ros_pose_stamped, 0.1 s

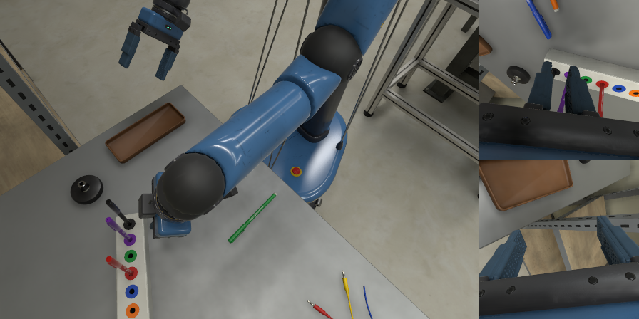R 505 -69 108, 72 25 -64, 67 -4 74, 94. L 650 272 98, 26 -34 -90, 47 86 -19, 21. Camera 644 517 651, -29 -40 -87, -82 58 0
right_pose: {position: {x: 0.5053, y: -0.0688, z: 0.1078}, orientation: {x: 0.615, y: 0.665, z: 0.373, w: 0.200}}
right_gripper: {position: 0.0940}
left_pose: {position: {x: 0.6504, y: 0.2721, z: 0.0979}, orientation: {x: 0.222, y: 0.950, z: -0.142, w: 0.168}}
left_gripper: {position: 0.0211}

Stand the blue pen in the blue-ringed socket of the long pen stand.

right_pose: {position: {x: 0.5058, y: -0.0690, z: 0.1077}, orientation: {x: 0.615, y: 0.665, z: 0.373, w: 0.199}}
left_pose: {position: {x: 0.6291, y: 0.2549, z: 0.0912}, orientation: {x: 0.141, y: 0.980, z: -0.131, w: 0.057}}
left_gripper: {position: 0.0280}
